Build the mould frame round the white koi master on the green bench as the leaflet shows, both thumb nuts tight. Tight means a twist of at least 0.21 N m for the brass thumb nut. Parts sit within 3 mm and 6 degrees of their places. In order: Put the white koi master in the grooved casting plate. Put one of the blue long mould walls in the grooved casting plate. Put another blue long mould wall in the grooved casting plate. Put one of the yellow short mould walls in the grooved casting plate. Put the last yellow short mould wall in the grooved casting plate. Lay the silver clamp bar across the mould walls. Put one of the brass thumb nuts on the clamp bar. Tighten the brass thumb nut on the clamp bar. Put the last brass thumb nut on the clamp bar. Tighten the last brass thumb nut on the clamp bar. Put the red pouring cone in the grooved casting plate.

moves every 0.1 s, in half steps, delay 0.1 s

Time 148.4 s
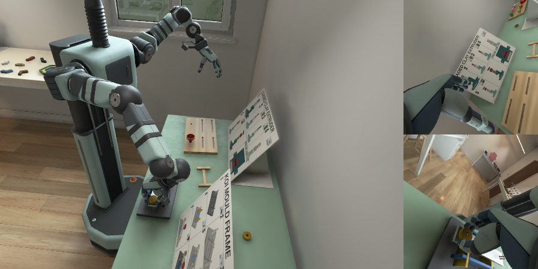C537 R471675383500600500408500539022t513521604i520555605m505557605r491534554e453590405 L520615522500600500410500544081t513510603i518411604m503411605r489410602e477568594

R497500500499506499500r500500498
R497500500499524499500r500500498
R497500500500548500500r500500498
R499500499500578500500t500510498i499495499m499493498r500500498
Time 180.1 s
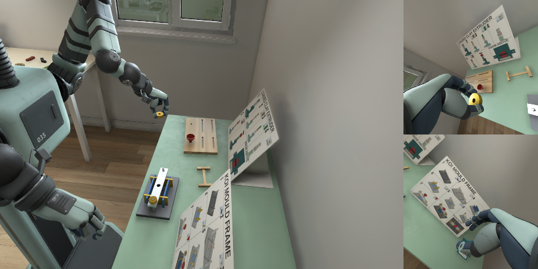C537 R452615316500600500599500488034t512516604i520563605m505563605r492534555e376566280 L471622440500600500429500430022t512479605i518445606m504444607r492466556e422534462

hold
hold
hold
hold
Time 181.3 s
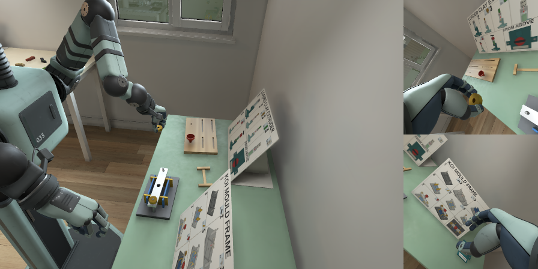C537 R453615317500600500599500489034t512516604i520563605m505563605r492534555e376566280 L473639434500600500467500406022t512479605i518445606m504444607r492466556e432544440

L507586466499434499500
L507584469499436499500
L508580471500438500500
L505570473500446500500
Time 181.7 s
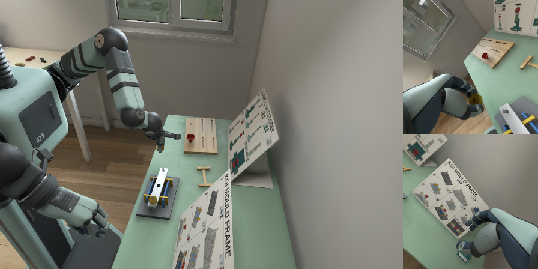C537 R453615317500600500599500489034t512516604i520563605m505563605r492534555e377566280 L475657427500600500513500401022t512479605i518445606m504444607r492466556e443562428

L502558476499456499500
L501544483499466499500
L500530492499476499500e504534475
L500516497500488500500
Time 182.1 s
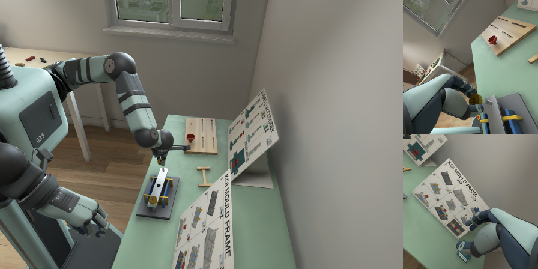C537 R452615317500600500599500489034t512516604i520563605m505563605r492534555e376566280 L475667422500600500539500408022t512479605i518445606m504444607r492466556e447574423

hold
hold
L497498503499500499500
hold
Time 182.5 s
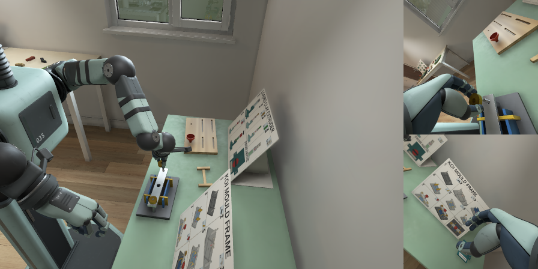C537 R452615317500600500599500489034t512516604i520563605m505563605r492534555e376566280 L475668422501600500540500409022t512479605i518445606m504444607r492466556e447574422

hold
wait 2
L503504506499500501500
L507508510496500501500
L505514511496500501500
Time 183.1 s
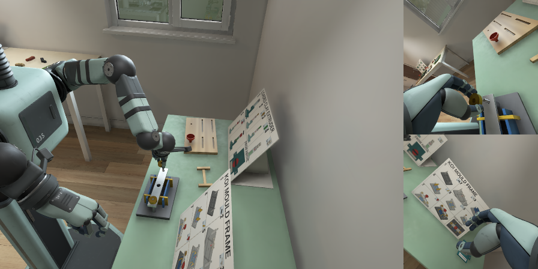C537 R452615317500600500599500489034t512516604i520563605m505563605r492534555e376566280 L476668423500600499541499409022t512479605i518445606m504444607r492466556e447575423

L501516507
hold
L497502500
hold
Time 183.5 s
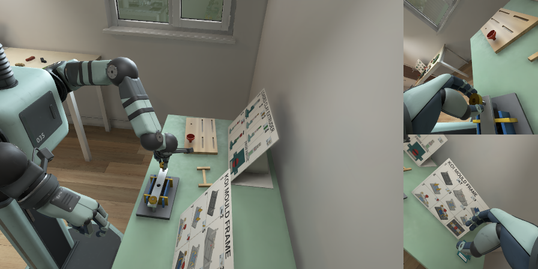C537 R453615317500600500599500489034t512516604i520563605m505563605r492534555e376566280 L477671423500600498540498409022t512479605i518445606m504444607r492466556e448576424

hold
hold
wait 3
L497500506
hold
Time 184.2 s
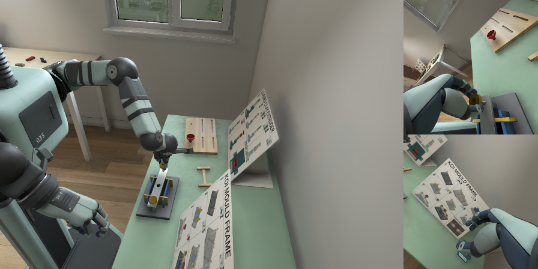C537 R452615317500600500599500489034t512516604i520563605m505563605r492534555e376566280 L477671423500600498540498409022t512479605i518445606m504444607r492466556e448576424

L497498503
hold
L499498501
L499500501
L499502501497500500500
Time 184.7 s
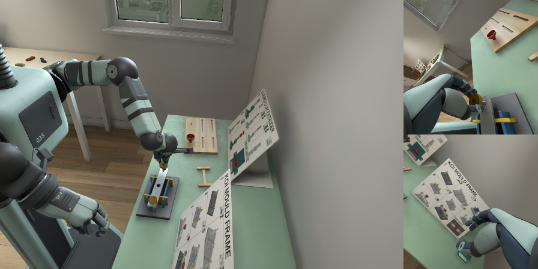C537 R452615317500600500599500489034t512516604i520563605m505563605r492534555e376566280 L477671423500600498540498409022t512479605i518445606m504444607r492466556e448576424

L496504501
L497506503
L497506503
L499506501
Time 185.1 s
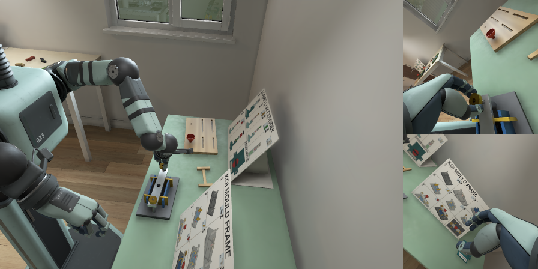C537 R452615317500600500599500489034t512516604i520563605m505563605r492534555e376566280 L477672423500600496540497409022t512479605i518445606m504444607r492466556e448577425

L499508501
L497508503
L497508503
L497506503
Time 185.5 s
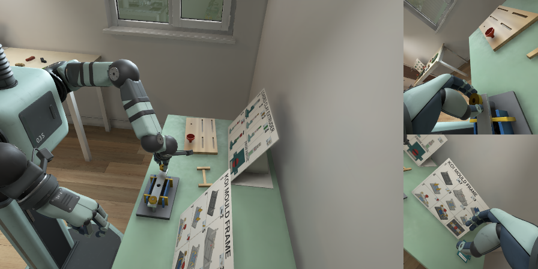C537 R452615317500600500599500489034t512516604i520563605m505563605r492534555e376566280 L477674423500600496540497409022t512479605i518444606m504444607r492466556e449578424

L499506501
hold
hold
Lt499496499
L497500503t500495499
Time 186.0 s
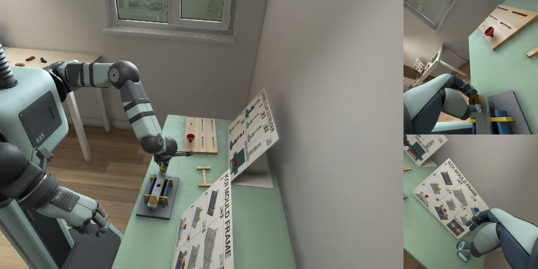C537 R452615317500600500599500489034t512516604i520563605m505563605r492534555e376566280 L477675423500600497541497409022t512479605i518444606m504443607r492466556e449579424

Lt500493498
Lt501490498
L499500501501512499500t501487497
L497500500506532497500
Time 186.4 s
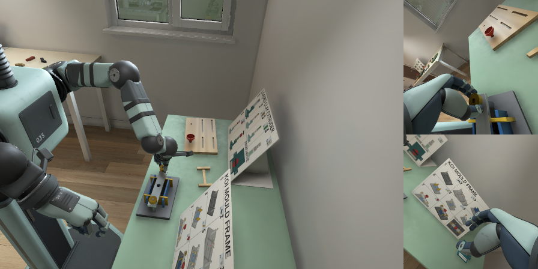C537 R453615317500600500599500489034t512516604i520563605m505563605r492534555e376566280 L477675423500600497538497407022t512479605i518445606m504444607r492466556e449579424

L497500500507560499500
L499500501504586499500e492478497
L500500503501604499500e499472520
L500500503500610500500e503470533
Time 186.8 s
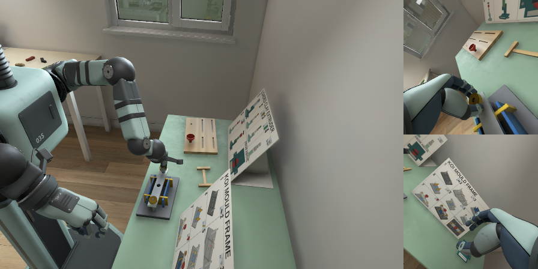C537 R452615316500600500599500489034t512516604i520563605m505563605r492534555e376566280 L477675423500600500482500402022t513478605i518444606m504444607r492466556e447574423

L499500501500612500500t498498500e502472531
L499500501500612500500t498496499
L499500501500612500500t498494499
L497500500499612501500t498491498
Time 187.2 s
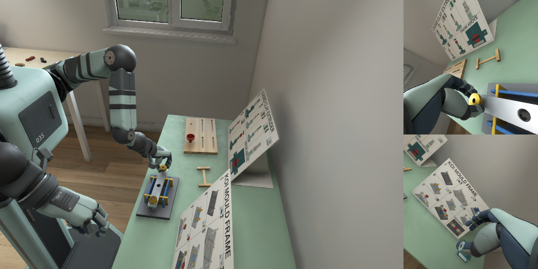C537 R452615317500600500599500489034t512516604i520563605m505563605r492534555e377566280 L477675422500600500416500446023t513480605i518445606m504445606r492466556e446566430

L496500501499604501500t498488498
L494502503500590500500t498487497e502474569
L496502504500580500500e502482572
L497500503499578501500
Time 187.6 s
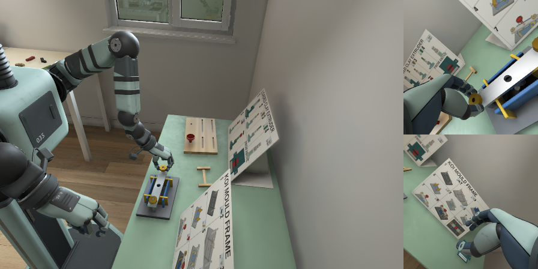C537 R452615317500600500599500489034t512516604i520563605m505563605r492534555e376566280 L476675422500600501400500510022t513478605i518444606m504444607r492466556e447561444

L497502503499576501500
L498500504497574500500
L498500504497584500500
L497500503499600501500
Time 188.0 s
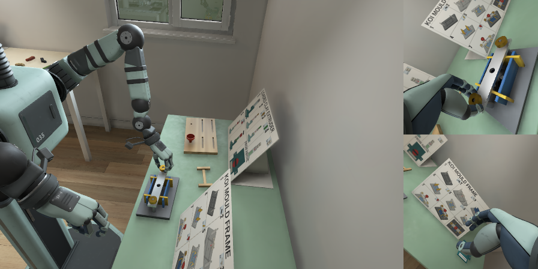C537 R452615317500600500599500489034t512516604i520563605m505563605r492534555e376566280 L476675422500600500421500561022t512478605i518444607m504443607r492466556e447562464

L498500504499610501500
L498500504499614501500
L498500504499614499500
L498500504500614500500
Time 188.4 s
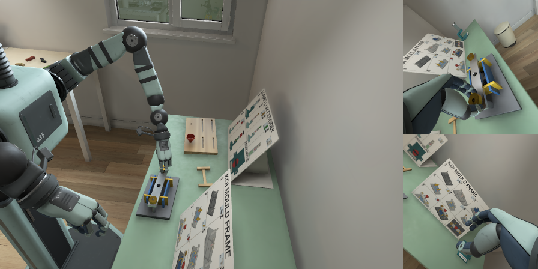C537 R452615317500600500599500489034t512516604i520563605m505563605r492534555e376566280 L475675423501600500488500599022t512478605i518444606m504443607r492466556e449566467

L498500504500614500500
L498500504501614501500
L498500504501612501500
L500500503501612501500
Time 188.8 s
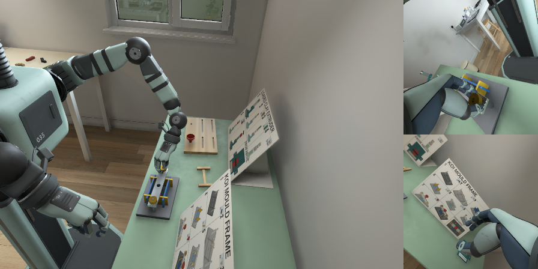C537 R453615317500600500599500489034t512516604i520563605m505563605r492534555e376566280 L475675423500600500564500577022t512478605i518444607m504443607r492466556e453573455

L500500503500612500500
L500500503500612500500
L500500503500594500500
L500500503501568499500
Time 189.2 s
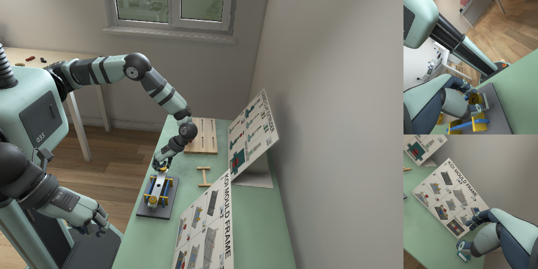C537 R453615317500600500599500489034t512516604i520563605m505563605r492534555e376566280 L476675423500600500599500510022t512478605i518444607m504443607r492466556e454580438

L497500503501538499500
L497500503500516500500
hold
hold
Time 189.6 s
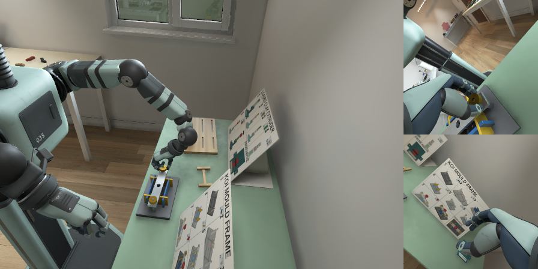C537 R452615317500600500599500489034t512516604i520563605m505563605r492534555e376566280 L476675423500600500600500492022t512478605i518444606m504443607r492466556e453581434

Lt498498499
Lt499499500i500502500m500503499
Lt500499500i500499500m500499500
Lt500499500
Lt500499500i500498500
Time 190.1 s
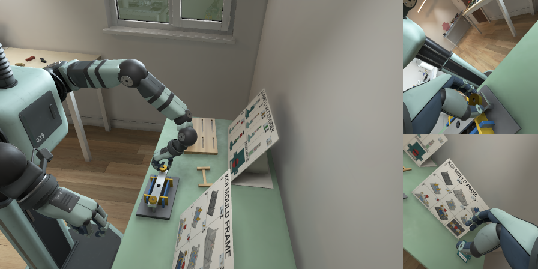C537 R452615317500600500599500489034t512516604i520563605m505563605r492534555e376566280 L476675423500600500600500493025t512480605i518443607m504442607r492466556e453581434

Lt500500499m500499500
Lt500501500i500498500m500498500
Lt500505499i499495499m500494499
Lt500507500i500493499m501494499
Lt501504500i501495499m501497499
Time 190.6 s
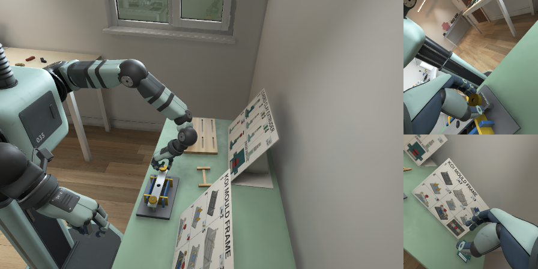C537 R452615317500600500599500489034t512516604i520563605m505563605r492534555e376566280 L476676423500600500600500493033t512484604i518439606m504437606r492466556e453581433

Lt501501500
L499498501500486500500t501499500i501500500
L499498501500466500500i501501500
L498500504500436500500t500499500
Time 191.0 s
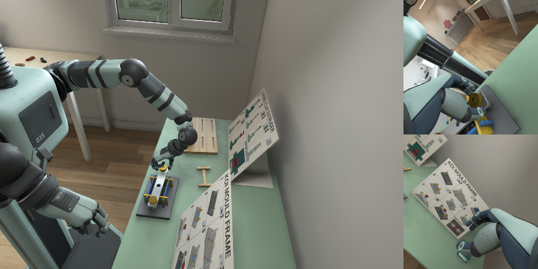C537 R452615317500600500599500489034t512516604i520563605m505563605r492534555e376566280 L476675423500600500600500504036t513485604i519437606m505437606r492466556e453581437

L498500504500410500500
L497498503499396499500
L497498503499390499500
L497498500500390500500e487466580
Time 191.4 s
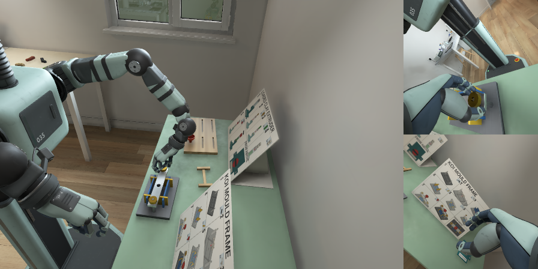C537 R453615317500600500599500489034t512516604i520563605m505563605r492534555e376566280 L476676424500600500573500568035t513484604i520437605m505437606r492466556e454575452

L497498500500392500500
L497498500499390499500
L499498501499390499500
L500498500499390499500
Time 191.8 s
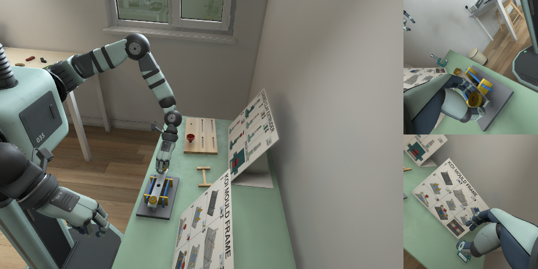C537 R452615317500600500599500489034t512516604i520563605m505563605r492534555e376567280 L476676423500600500502500600035t513484604i520437605m505437606r492466556e450568466

L500500500501390499500
L499500501501390499500
L499500501500390500500
L500498500499398499500e503490465
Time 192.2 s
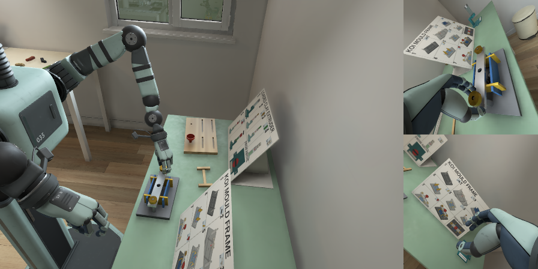C537 R452615317500600500599500489034t512516604i520563605m505563605r492534555e376567280 L476676423499600500430499572035t513484604i520437605m505437606r492466556e447563467

L500498500500414497500
L500500500501422499500
L501500501501424499500e503498401
L500500500501424499500e507514417
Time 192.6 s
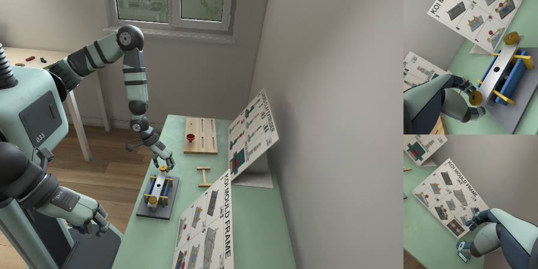C537 R452615317500600500599500489034t512516604i520563605m505563605r492534555e376567280 L476676423500600500402500521035t513484604i520437605m505437606r492466556e448561452

L500498500501422499500e511528432
L501498501500412500500
L500500503500400500500
L499500501501392499500
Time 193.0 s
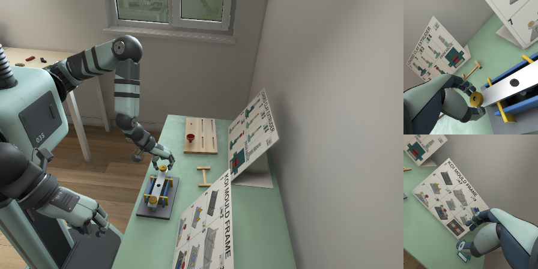C537 R453615317500600500599500489034t512516604i520563605m505563605r492534555e376566280 L476675423500600499408499461035t513484604i520437605m505437606r492466556e449567437

L499500499501386499500
L497500500500386500500
L497500500500388500500
L497500503500388500500e500540465
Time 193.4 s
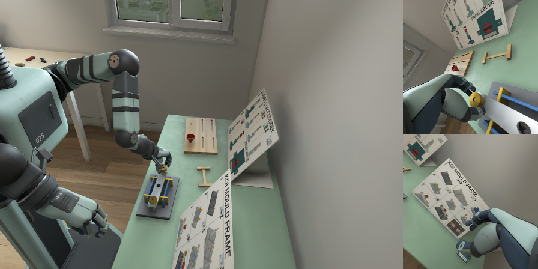C537 R452615317500600500599500489034t512516604i520563605m505563605r492534555e376566280 L476675423501600500465500406035t513484604i520437605m505437606r492466556e449575428

L497500500500390500500e497538465
L497498500500410500500e497530470
L497498500499436501500
L497500503499466501500
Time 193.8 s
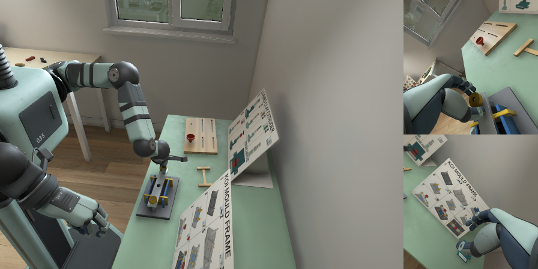C537 R453615317500600500599500489034t512516604i520563605m505563605r492534555e376566280 L476675423501600500529500404035t513484604i520437605m505437606r492466556e449580423

L498500504500486500500
hold
hold
Li500501500m501502499
Lt500496500i500505500m501505499
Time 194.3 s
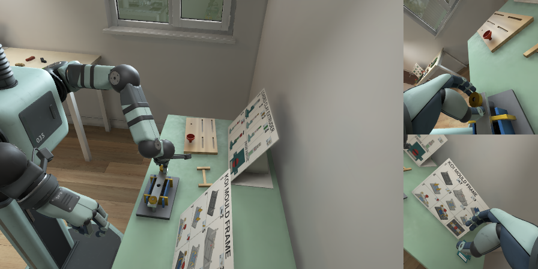C537 R452615317500600500599500489034t512516604i520563605m505563605r492534555e376566280 L476675423500600500535500406035t513484604i520437605m505437606r492466556e449582423

Lt500495500i500505500m500506500
Li500506500
Lt500496500i500506500m500505500
Lt500501500i500506500m500501500
Lt500496499i500502499m500502499r500500499
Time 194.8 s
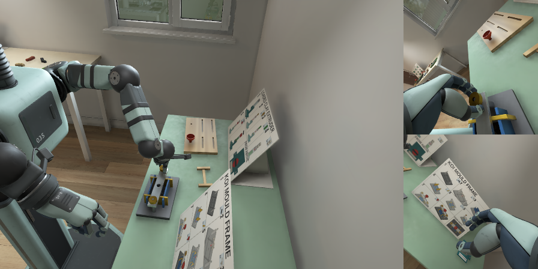C537 R452615317500600500599500489034t512516604i520563605m505563605r492534555e376566280 L476675423500600500535500406025t513481605i520444606m505443606r492466556e449582423

Lt501490497i499504498m500504498r500500498
Lt501484496i499506497m500507497r500500497
L499498501500514500500t501486497i499507498
L497498503500536500500r500500498
L498498504500566500500r500500498e486464491
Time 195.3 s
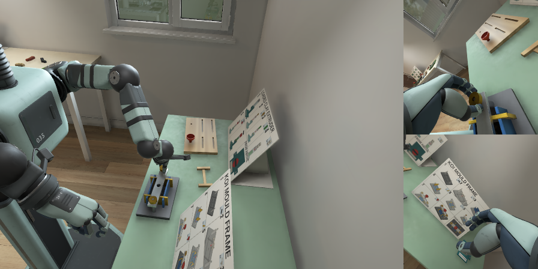C537 R453615317500600500599500489034t512516604i520563605m505563605r492534555e376566280 L476676423500600500524500403022t513478604i520444605m505443605r492466553e449580423

L498498504500594500500i499508498r500500498e487456501
L498498504500608500500r500500498
L498498504500612500500e491458517
L498498504500612500500r500500498e499466534
